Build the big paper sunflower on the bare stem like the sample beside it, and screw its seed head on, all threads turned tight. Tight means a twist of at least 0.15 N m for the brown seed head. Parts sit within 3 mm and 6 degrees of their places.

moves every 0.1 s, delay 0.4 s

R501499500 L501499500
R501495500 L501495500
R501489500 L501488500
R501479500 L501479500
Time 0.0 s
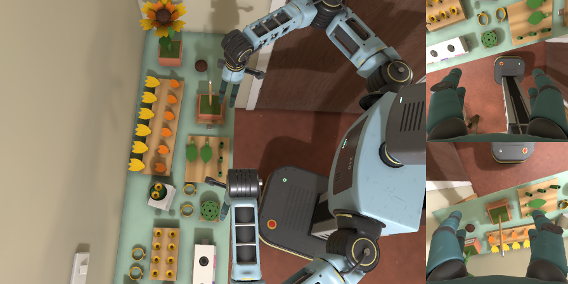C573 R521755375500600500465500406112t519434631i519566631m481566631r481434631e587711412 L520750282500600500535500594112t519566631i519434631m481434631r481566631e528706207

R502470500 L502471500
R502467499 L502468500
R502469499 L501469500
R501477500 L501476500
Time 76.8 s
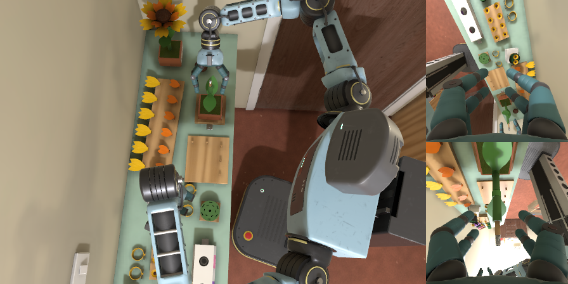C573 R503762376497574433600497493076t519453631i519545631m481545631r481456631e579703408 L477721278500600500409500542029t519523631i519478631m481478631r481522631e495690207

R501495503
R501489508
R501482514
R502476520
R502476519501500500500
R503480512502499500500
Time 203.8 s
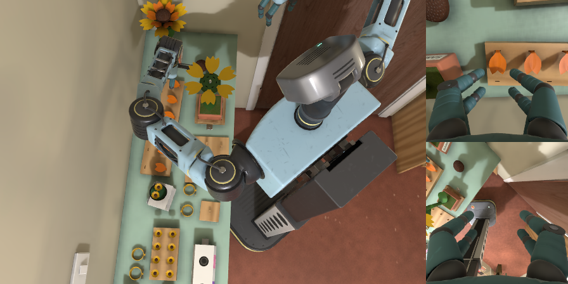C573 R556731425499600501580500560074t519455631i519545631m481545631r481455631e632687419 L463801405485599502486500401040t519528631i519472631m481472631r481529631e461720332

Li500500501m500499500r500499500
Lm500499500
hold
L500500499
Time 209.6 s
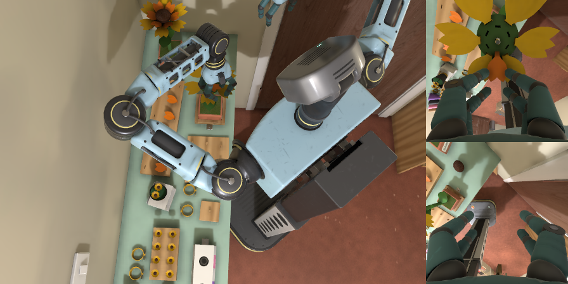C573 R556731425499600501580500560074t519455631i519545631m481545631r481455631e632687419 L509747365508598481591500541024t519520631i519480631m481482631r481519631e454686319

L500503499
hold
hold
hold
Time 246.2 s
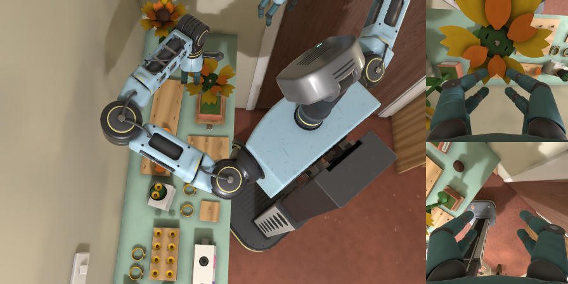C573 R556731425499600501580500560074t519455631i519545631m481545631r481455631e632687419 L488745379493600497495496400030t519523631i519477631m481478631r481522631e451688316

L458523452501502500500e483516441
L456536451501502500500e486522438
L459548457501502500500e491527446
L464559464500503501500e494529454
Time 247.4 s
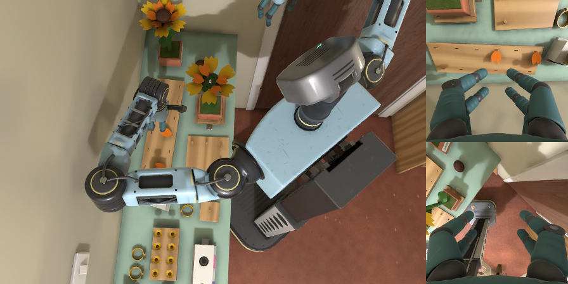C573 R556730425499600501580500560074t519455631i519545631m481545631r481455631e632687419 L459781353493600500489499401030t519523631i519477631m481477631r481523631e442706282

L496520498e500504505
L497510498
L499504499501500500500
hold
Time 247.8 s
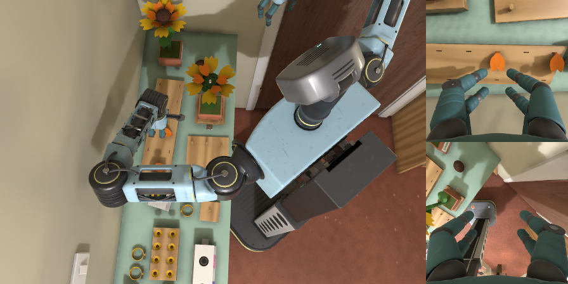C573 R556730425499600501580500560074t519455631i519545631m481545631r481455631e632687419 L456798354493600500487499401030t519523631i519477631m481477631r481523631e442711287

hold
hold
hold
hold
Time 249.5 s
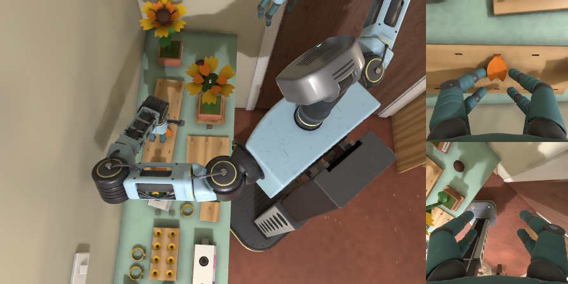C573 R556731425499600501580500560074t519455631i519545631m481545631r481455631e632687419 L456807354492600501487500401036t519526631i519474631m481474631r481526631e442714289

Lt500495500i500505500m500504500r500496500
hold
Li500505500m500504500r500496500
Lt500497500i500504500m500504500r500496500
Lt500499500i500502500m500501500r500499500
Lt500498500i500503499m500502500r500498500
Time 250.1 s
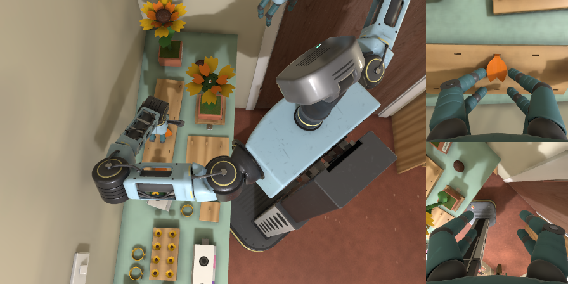C573 R556731425499600501580500560074t519455631i519545631m481545631r481455631e632687419 L456807354492600501487500401029t519522631i519477631m481476631r481524631e442714289

L501496500
L500490500
L500482499500501500500m500501500r500499500
L499474498500502500500
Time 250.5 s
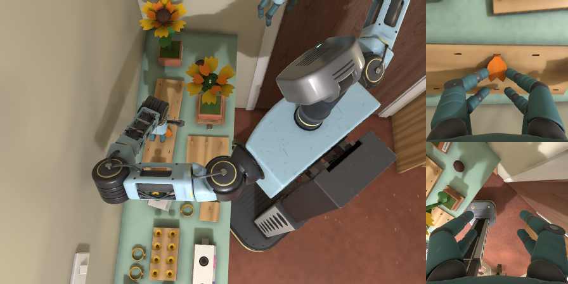C573 R556731425499600501580500560074t519455631i519545631m481545631r481455631e632687419 L456807354492600501487500401025t519521631i519480631m481479631r481521631e442714289

L500463497500506500500
L501451495500512500500
Re499499500 L505440493500521500500e501478478
L509432493500529500500e502477476
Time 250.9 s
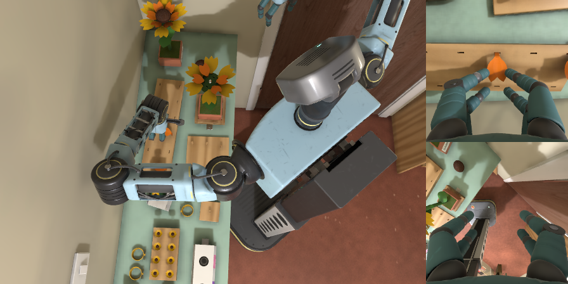C573 R556731425499600501580500560074t519455631i519545631m481545631r481455631e632687419 L455802354492600501486500401024t519520631i519480631m481480631r481520631e442713287

L514428494500536501500e503477479
L519427497500540501500e503480485
L525429502500542501500e502480494
L531432508500543501500e501479506
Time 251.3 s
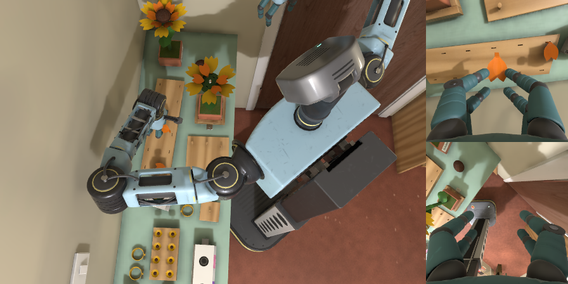C573 R556731425499600501580500560074t519455631i519545631m481545631r481455631e632687419 L456784352492600503467501406024t519520631i519480631m481480631r481520631e442706280

L537437515500544501500e500477519
L543442522500544501500e500474531
L548450529500544500500e501473541
L552457535501544500500e505474552
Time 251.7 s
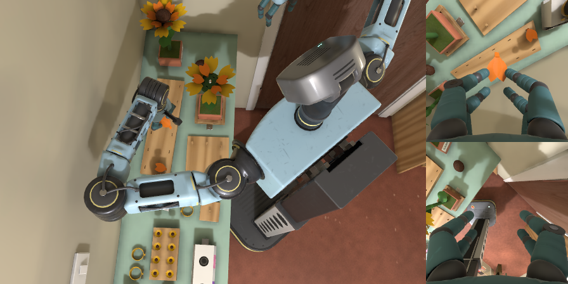C573 R556731425499600501580500560074t519455631i519545631m481545631r481455631e632687419 L464761352493599508428501430024t519520631i519480631m481480631r481520631e443700276

L554466541501544500500e508477558
L556475545501543499500e512482563
L556485548501543499500e517488566
L555494549502543499500e521494565
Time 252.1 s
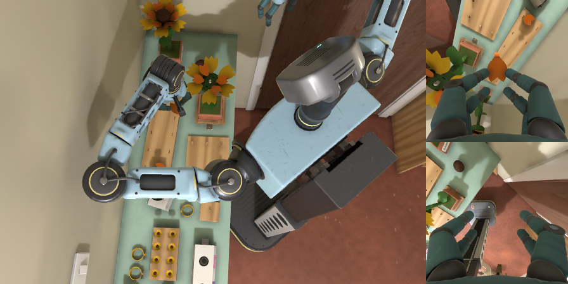C573 R556730425499600501580500560074t519455631i519545631m481545631r481455631e632687419 L480742362497599511402499479024t519520631i519480631m481480631r481520631e444691288

L551502547502540499500
L546508543502535499500
L537514535502526499500
L526518526502517499500
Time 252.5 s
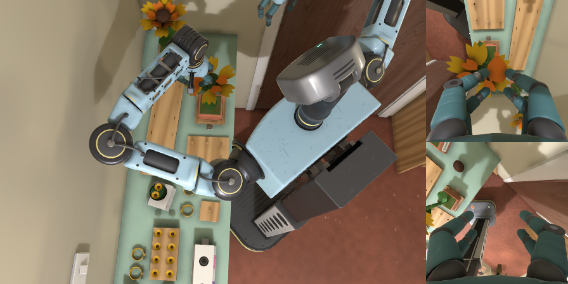C573 R556731425499600501580500560074t519455631i519545631m481545631r481455631e632687419 L496737376502599511402500522024t519520631i519480631m481480631r481520631e449686309

L516518516502509499500
L508516507
L503512502501502499500
hold
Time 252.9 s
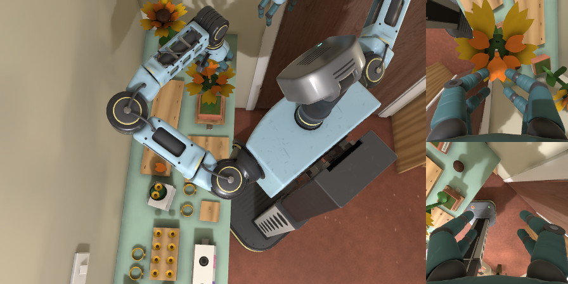C573 R556731426499600501580500560074t519455631i519545631m481545631r481455631e632687419 L509740389506599511415500553024t519520631i519480631m481480631r481520631e456688324

L500503499
hold
hold
hold
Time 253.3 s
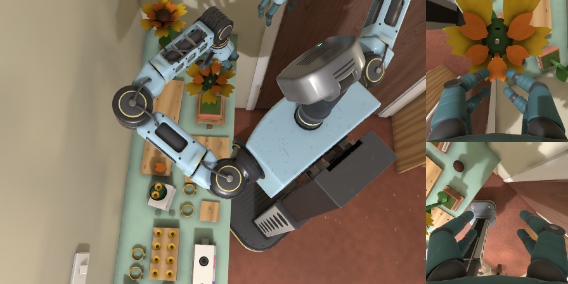C573 R556731425499600501580500560074t519455631i519545631m481545631r481455631e632687419 L511745391508599511417500556024t519520631i519480631m481480631r481520631e457691327

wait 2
L500500499
L500501500
L500502500
L500503499
L500504499
L500505498
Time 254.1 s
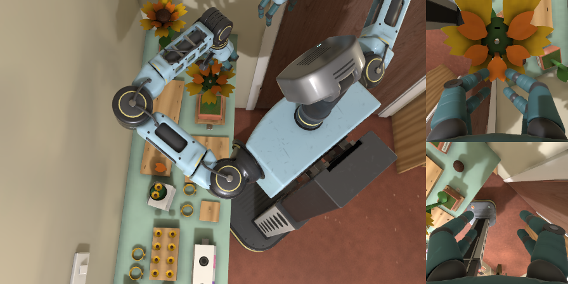C573 R556731425499600501580500560074t519455631i519545631m481545631r481455631e632687419 L512745391508599511417500556024t519520631i519480631m481480631r481520631e457691327

L500506498502499501500
L501506497503499502500e499497498
L500506497503499502500
L500506497502500502500
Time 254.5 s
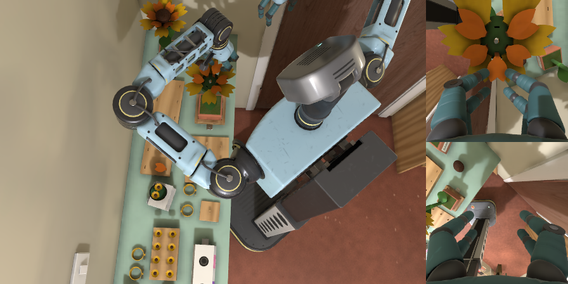C573 R556731425499600501580500560074t519455631i519545631m481545631r481455631e632687419 L512747391508599511417500556024t519520631i519480631m481480631r481520631e457692327

hold
L500503498
hold
hold
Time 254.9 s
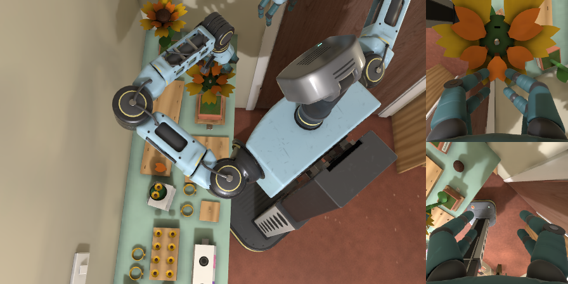C573 R556731425499600501580500560074t519455631i519545631m481545631r481455631e632687419 L512749391506599514417497555024t519520631i519480631m481480631r481520631e457691327

hold
hold
hold
Li500501500
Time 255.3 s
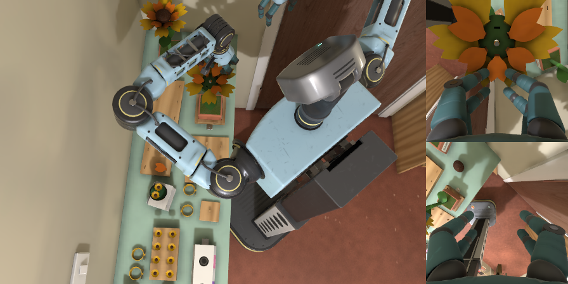C573 R556731426499600501580500560074t519455631i519545631m481545631r481455631e632687419 L512750391505599514417496555024t519520631i519480631m481480631r481520631e457691327

Lt500501500i500501500
Lt500502500i500498500m500498500r500502500
Lt500503500i500498500
Li500498500r500502500
Lr500502500
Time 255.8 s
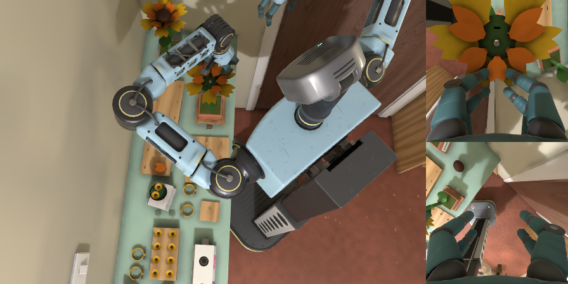C573 R556731425499600501580500560074t519455631i519545631m481545631r481455631e632687419 L512750391505599514417496555025t519520631i519480631m481480631r481520631e457691327

L500495499i500499500m500499500
L500486498
L498478497500498500500m500499500
L494473495500496500500
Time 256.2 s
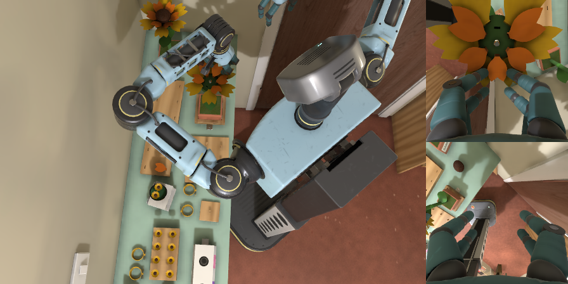C573 R556731425499600501580500560074t519455631i519545631m481545631r481455631e632687419 L512750391505599514417496555029t519523631i519478631m481478631r481522631e457691327

L485472490499489500500
L473472483498479501500
L462475474497468501500e487486469
L452480466495459501500e485487461
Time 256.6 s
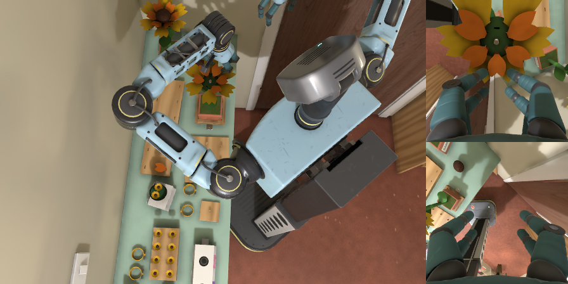C573 R556731426499600501580500560074t519455631i519545631m481545631r481455631e632687419 L511744391505599514416496554030t519523631i519477631m481478631r481523631e457689326

L447489459495454500500e482492453
L445500454494452499500e482499450
L447512451494453499500
L449525450494454498500
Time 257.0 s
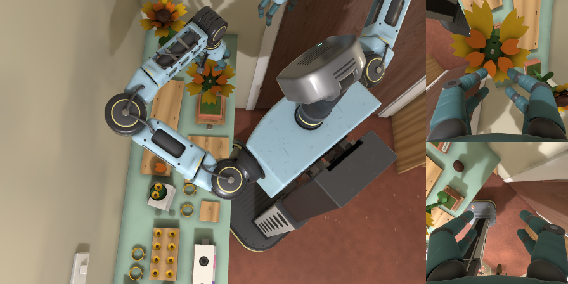C573 R556731426499600501580500560074t519455631i519545631m481545631r481455631e632687419 L500736384500599513404497526030t519523631i519477631m481477631r481523631e453685317

L454536449495456498500
L459545449495458498500
L465552450496461498500
L470557452496462497500
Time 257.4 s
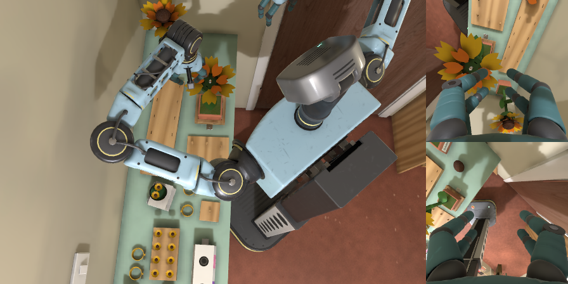C573 R556731425499600501580500560074t519455631i519545631m481545631r481455631e632687419 L482738369497600506404499474030t519523631i519477631m481477631r481523631e446686299

L475561453497464497500
L478563455497465497500e504526454
L480564455498466497500
L481565456499467497500
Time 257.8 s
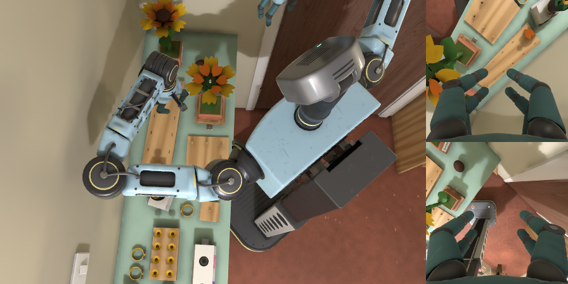C573 R556730425499600501580500560074t519455631i519545631m481545631r481455631e632687419 L469754354499600501426499433030t519523631i519477631m481477631r481523631e443696282

L482564456499470498500
L482562458499474498500
L482555460499480499500
L482546465500486499500
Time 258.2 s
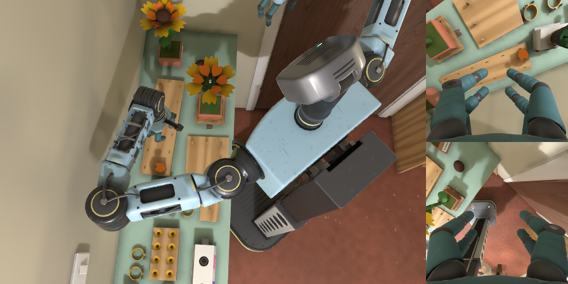C573 R556730425499600501580500560074t519455631i519545631m481545631r481455631e632686419 L461776339503600498457500410030t519523631i519477631m481477631r481523631e445705266

L484534471500491500500
L487523479
L491514486
L495507492
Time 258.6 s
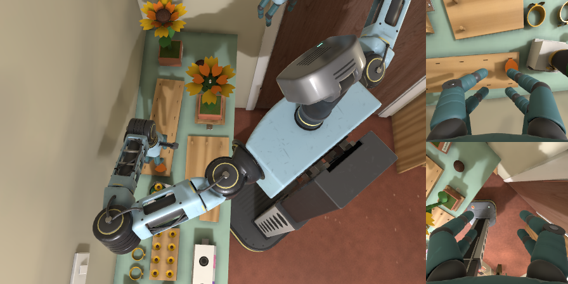C573 R556730425499600501580500560074t519455631i519545631m481545631r481455631e632686419 L455795326506600499482500402030t519523631i519477631m481477631r481523631e449709257

L498502496
L500500498
hold
hold
